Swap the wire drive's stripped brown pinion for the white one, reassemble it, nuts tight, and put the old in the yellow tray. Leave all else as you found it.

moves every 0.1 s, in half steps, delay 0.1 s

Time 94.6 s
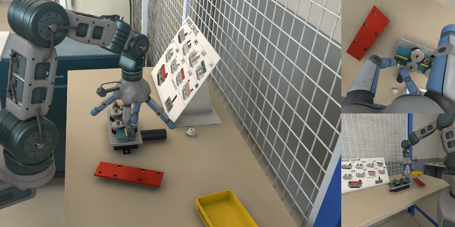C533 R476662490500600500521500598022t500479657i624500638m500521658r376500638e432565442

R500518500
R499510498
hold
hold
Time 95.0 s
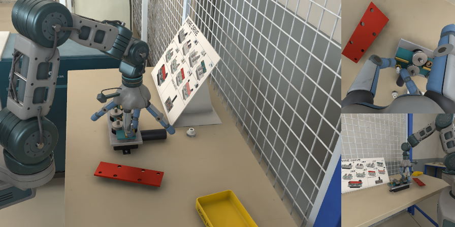C533 R476666490500600500521500598022t500479657i624500638m500520657r376500638e433566443

hold
Rt500504500m500495500
hold
Rt500504500m500495500
Rt500504500m500495500
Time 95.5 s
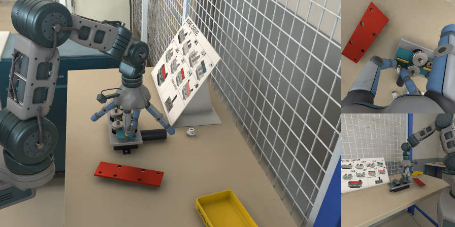C533 R476666490500600500521500598017t500482657i624500638m500517658r376500638e433566443

Rt500504500m500495500
Rt500501500m500498499
Rt500503498i498500501m500494496r502500502
Rt500506496i494500505m500489493r506500505
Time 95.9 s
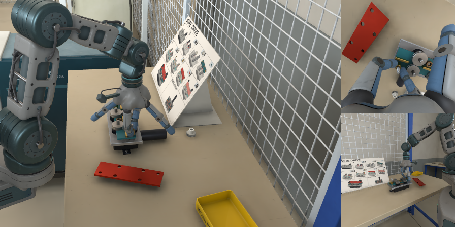C533 R476666490500600500521500598012t500484658i624500638m500515658r376500638e433566443

Rt500507496i493500506m500487493r507500506
Ri493500505m500489494r507500505
R500496500i493500505r507500505
R500492500t500507497i493500505r507500505
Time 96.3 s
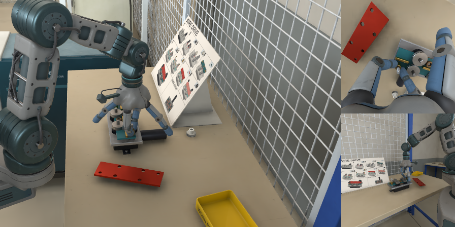C533 R475666490500600500521500598010t500485657i616500644m500514657r383500644e433566443

R500486500i493500505r507500505
R500478500i493500505r507500505
R500470500i493500504r507500504
R500464500i493500504r507500504
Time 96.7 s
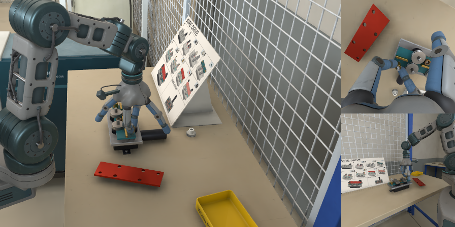C533 R475662489500600500521500598010t500485657i608500650m500514657r391500650e432566442

R500462500i492500504r508500504
R501462502
R501470495i494500503r505500503
R501482483
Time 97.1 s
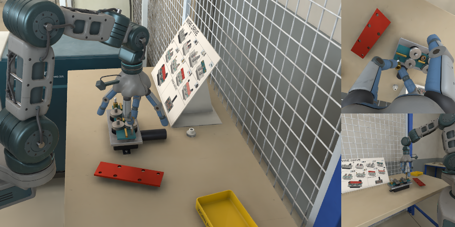C533 R476654490500600500521500598010t500485657i600500654m500514657r399500654e430565440

R500500461t500507496r503500502
R499518440
R501532420
R502540406
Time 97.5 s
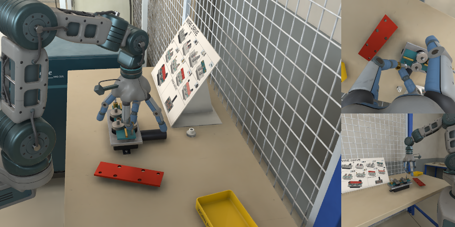C533 R476656480500600500521500598010t500485656i597500656m500514657r402500656e427564435

R501544397
R502544394
R502544394
R502546394
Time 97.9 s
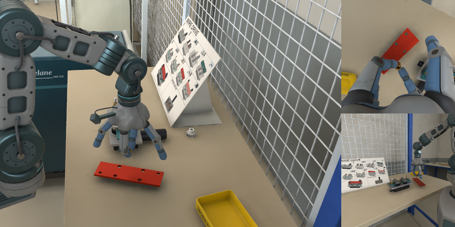C533 R476665458500600500521500598010t500485656i597500656m500514657r403500656e423564426

R501542400
R501536411
R500534433
R501534458e512508486
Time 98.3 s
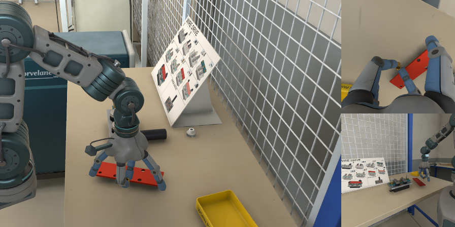C533 R477673440500600500521500598010t500485656i597500656m500514657r403500656e422564420

R501534478
R499532491
R500528500
R501518502
